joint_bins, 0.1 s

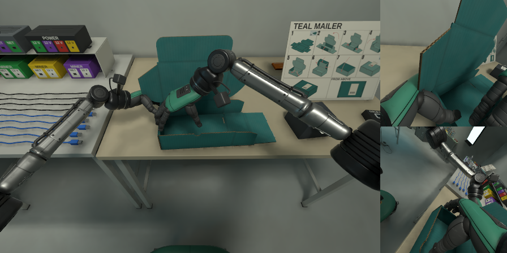R joints 68 25 -62 90 86 -74 -41, 474 30 887, 0 1 -100, -9 100 1, 96, tips 15 -12 123, 21 105 124, 4 106 125, -13 107 122, -28 104 102. L joints 41 34 -35 82 90 -51 11, 578 83 852, -20 -76 -62, -97 26 0, 75, tips 29 -5 125, 21 -95 125, 4 -94 125, -12 -89 121, -27 -90 108. Torso joints 232. Base. Head 0 42. Camera 141 -1 1279, 64 0 -77, 0 -100 0

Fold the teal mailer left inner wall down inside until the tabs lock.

127 128 127 130 126 130 132 255 128 128 128 128 128 128 128 128 128 128 128 128 128 128 128 128 128 128 128 128 128 128 205 128 128 128 128 128 128 128 128 128 128 128 128 128 128 128 128 128 128 128 128 128
